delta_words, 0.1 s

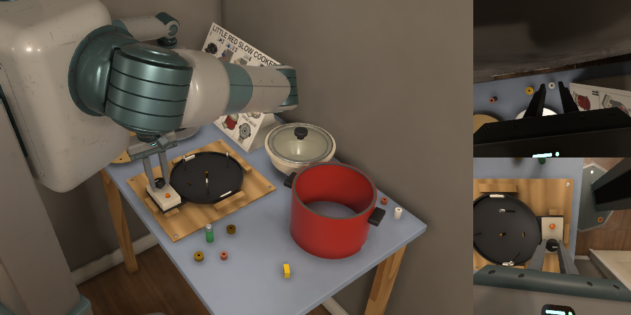R -238 891 970, 2 100 1, -89 3 -46, 29. L -268 899 1491, -8 99 11, 82 0 58, 33. Base. Camera 961, -1 64 77, 100 2 0

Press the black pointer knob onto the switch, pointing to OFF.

R left 5 down 3 near 5 tipnear 1 close 29 L right 0 B500500500
